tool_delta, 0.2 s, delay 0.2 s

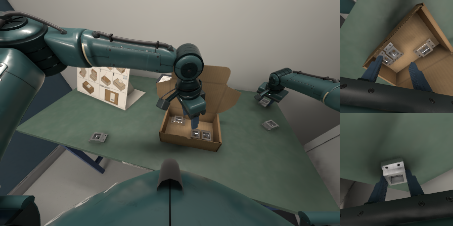R 556 424 509, 38 88 28, -57 -1 82, 39. L 72 307 271, 16 98 7, -33 -2 94, 58. Base. Head 0 46. Camera 445, 0 72 70, 100 0 0

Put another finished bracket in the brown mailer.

R489508456498500495491 L587546487495500466500
